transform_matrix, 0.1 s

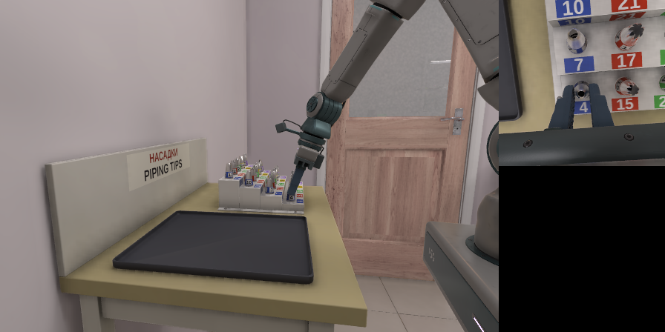R 455 -235 54, 33 6 -94, 14 -99 -1, 17. Camera 336 484 233, 31 -94 -16, -95 -32 -1
matrix: 0.933 0.142 0.331 0.455 0.130 -0.990 0.057 -0.235 0.335 -0.010 -0.942 0.054; gripper: 0.017

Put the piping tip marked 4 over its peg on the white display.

matrix: 0.933 0.142 0.331 0.455 0.130 -0.990 0.057 -0.235 0.335 -0.010 -0.942 0.055; gripper: 0.035
